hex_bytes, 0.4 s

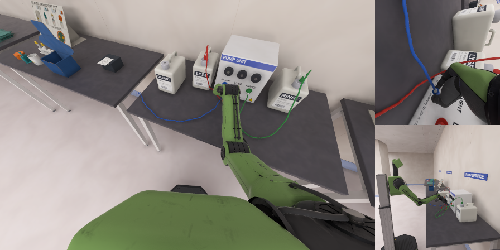R 234 566 592, 61 62 50, -75 24 62, 4, tips 16 34 124, 16 61 125, 7 45 63, -10 43 56. Base. Head 4 58. Camera 627, 0 85 53, 100 0 0

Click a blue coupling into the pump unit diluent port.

73D8427287C974155DFFF80280F7FF8077E77F5800800800800800800800800800800800
